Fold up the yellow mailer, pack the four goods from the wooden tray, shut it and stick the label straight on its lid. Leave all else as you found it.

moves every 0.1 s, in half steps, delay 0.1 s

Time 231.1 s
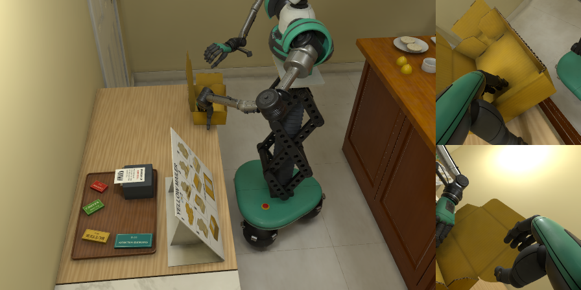C541 R490766708437558448470420447038t516520625i521574626m504572626r487573622l472575610e561712807 L485803644499600494501494400096t515512623i521396625m504393625r487393621l472396602e546730573

R502506496503520470500t499503500i500494500m500494500r500494500l500495500
R502506496503520468500t500504500i500494500m500494500r500494500l500494500
R502508496501520468500t500505500l501494500 Lm499503502
R504514496503518468500t500506500i500493500m500494500r500494500l501494500
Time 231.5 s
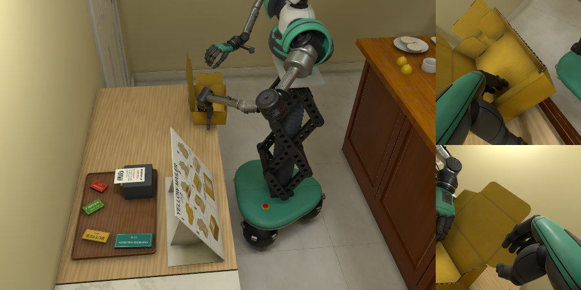C541 R491768708445572458446431452023t515525625i521564626m504563626r487564622l472566610e562711808 L485803644499600494501494400096t515512623i521396625m504393625r487393621l472396602e546730573

R508522501503518468500t500506500i500494500m500494500r500494500l500494500
R512532503505520468500t500506500i500493500m500494500r500494500l500494500
R514538503505520468500t500506500i500493500m500494500r500494499l500494500
R512532503504514474500t500506500i500494500m500495500r500495499l500495500
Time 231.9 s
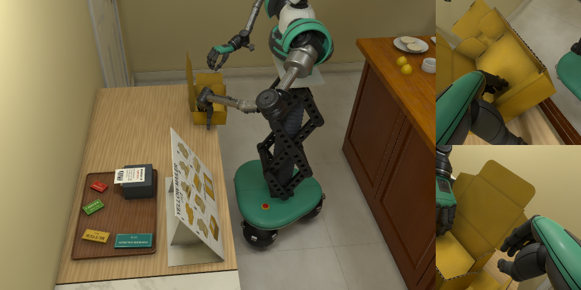C541 R493773708458584466426447459009t515532625i521556626m504556626r487556622l472558610e561712807 L485803644499600494501494400096t515512623i521396625m504394625r487393621l472396602e546730573

R506516503501506486500t500506500
R500504500500502496500t500506499r500498500
Rt500504499m500499499 Lm500503501
Rt500506498i500497499m500498499
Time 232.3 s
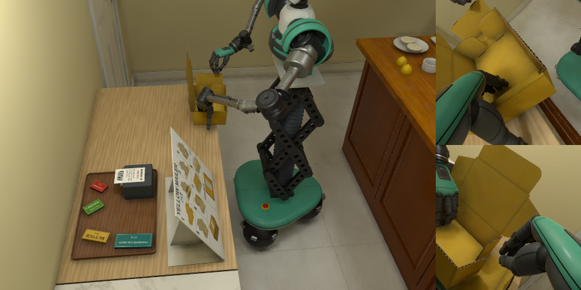C541 R496777709466589470418457464000t515539625i521551626m504551626r487551621l472553610e560714807 L485803644499600494501494400096t515512623i521396625m504394625r487393621l472396602e546730573

Rt501510496i499494497m500497498
Rt501514495i499491496m500496498
Lm500502502
hold
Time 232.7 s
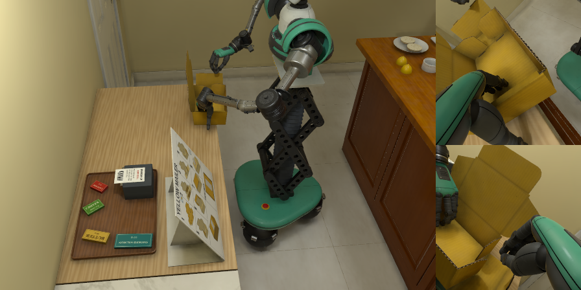C541 R496777709466589470418456464000t514543623i521551625m504549624r487551621l472553610e560714807 L485803644499600494501494400096t515512623i521396625m504394625r487393621l472396602e546730573

hold
hold
Ri499492497m501498499
hold
hold
hold
hold
hold
Lm501503502
hold
hold
Lm500503502
hold
hold
hold
hold
hold
hold
hold
hold
hold
hold
Lm500502501
hold
hold
hold
hold
hold
hold
hold
Lm499503502
hold
hold
hold
hold
hold
hold
hold
Lm500502501
hold
hold
hold
hold
hold
hold
hold
Lm500503502
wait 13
Lm501502502
hold
hold
hold
hold
hold
Lm500502501
hold
hold
hold
Lm499503502
hold
hold
hold
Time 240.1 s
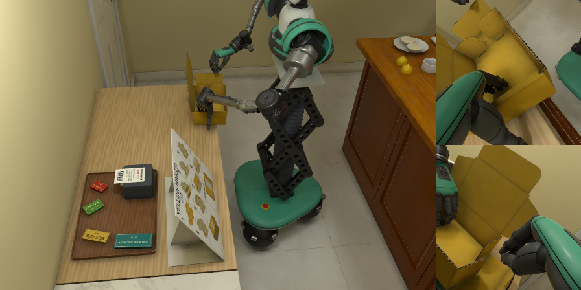C541 R496777709466589470418456464000t514543623i521551626m504549625r487551621l472553610e560714807 L485803644499600494501494400096t515512623i521396625m504394625r487393621l472396602e546730573

hold
hold
hold
hold
hold
hold
Lm500502501
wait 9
Lm500503502
hold
hold
hold
hold
hold
R498500500502498498500
R500502500511490495500
R500504500521480494500
R500504498525476492500
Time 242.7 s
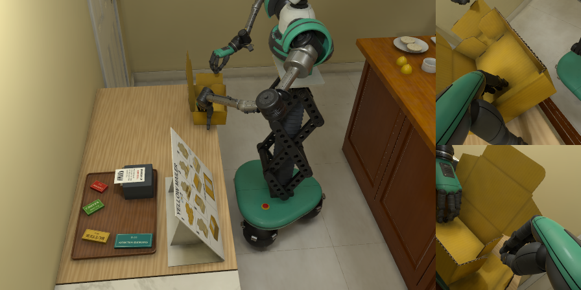C541 R496778709469591473419460457000t514543623i521551626m504549625r487551621l472553610e559714807 L485803644499600494501494400096t515512623i521396625m504394625r487393621l472396602e546730573

R500504498525476490500
R500504498525474490500
R500504498525474490500
R502504498525474490500
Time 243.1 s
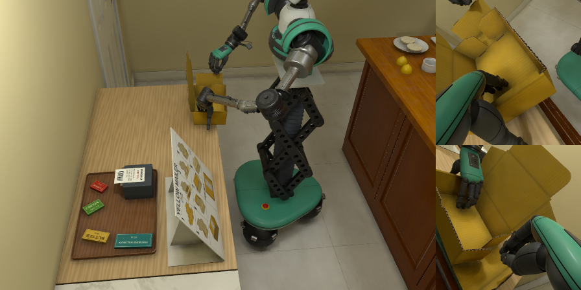C541 R497779709479597486427475437000t514543623i521551626m504549625r487551621l472553610e557713806 L485803644499600494501494400096t515512623i521396625m504394625r487393621l472396602e546730573

R502508498525476490500
R502518498519482492500
R500530498513488495500
R500544502
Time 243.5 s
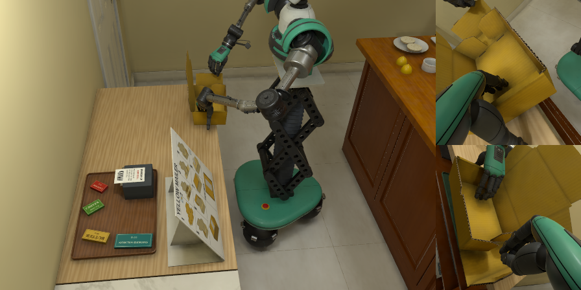C541 R498782709486599498436490424000t514543623i521551626m504549625r487551621l472553610e553715804 L485803644499600494501494400096t515512623i521396625m504394625r487393621l472396602e546730573

R500550502
R498552500
R494546497496500498500 Lm500502501
R487532485486500495500
